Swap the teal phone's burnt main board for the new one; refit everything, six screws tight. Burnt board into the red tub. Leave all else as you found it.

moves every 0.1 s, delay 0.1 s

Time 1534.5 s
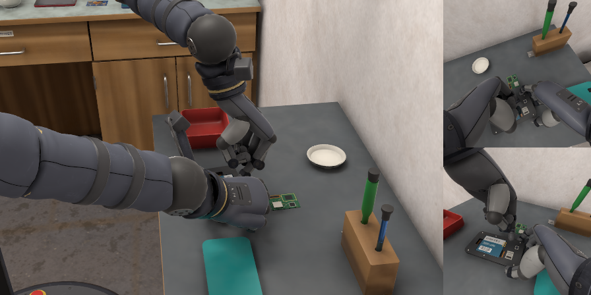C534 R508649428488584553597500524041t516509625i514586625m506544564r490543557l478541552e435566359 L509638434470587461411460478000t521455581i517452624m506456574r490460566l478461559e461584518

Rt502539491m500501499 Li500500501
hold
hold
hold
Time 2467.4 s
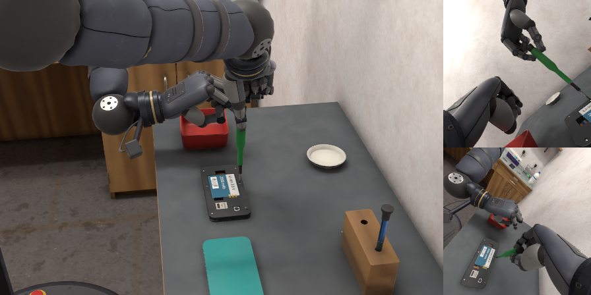C534 R511618446508600501509498600001t516537624i516561625m507545563r490543556l478542551e461542364 L511632476585549519449586506000t521456581i517452624m506456574r490460566l477462560e440595539

hold
hold
hold
R500503499500506501500
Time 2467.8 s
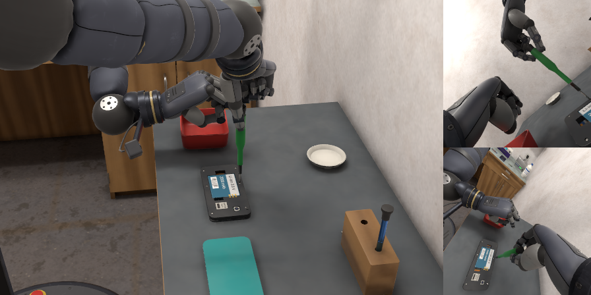C534 R511618446508600501515498599001t516537624i516561625m507545563r490543556l478542551e461542363 L510632476585549519449586506000t521456581i517452624m506456574r490460566l477462560e440595539

R499504499500513501500
R499504499500520500500
R498504499499526500500
R497504500500529500500
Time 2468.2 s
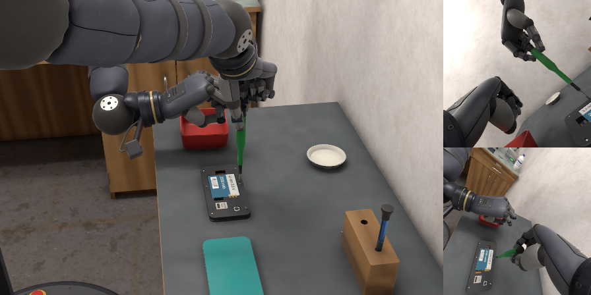C534 R511618446508600499536498593001t515537624i517561625m507545563r490543556l478542551e459542362 L511632476585549519449586506000t521456581i517452624m506456574r490460566l477462560e440595539

R498504501500529500500
R500504500500524500500
R500503499500518500500t505519493
R500503499500510500500
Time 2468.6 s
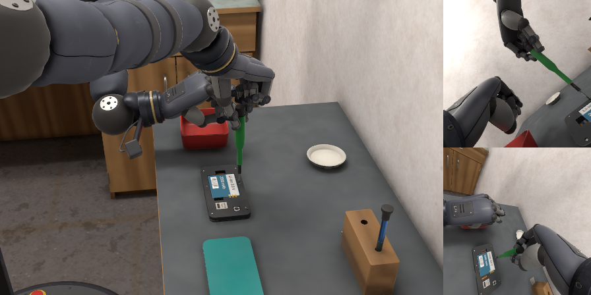C534 R510618447507600497565498576001t515537624i517561625m507545563r490543556l478542551e455548361 L510632476585549519449586506000t521456581i517452624m506456574r490460566l477462560e440595539

hold
hold
hold
R500502499
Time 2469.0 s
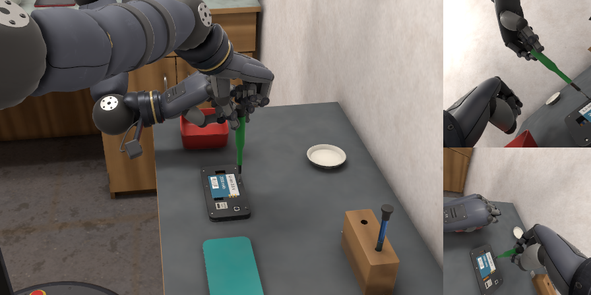C534 R510618446507600497572497570001t516537624i517561625m507545563r490543556l478542551e454551362 L511632476585549519449586506000t521456581i517452624m506456574r490460566l477462560e440595539

R500500499
R500498500
R500496500499499500500
R500496500499490501500
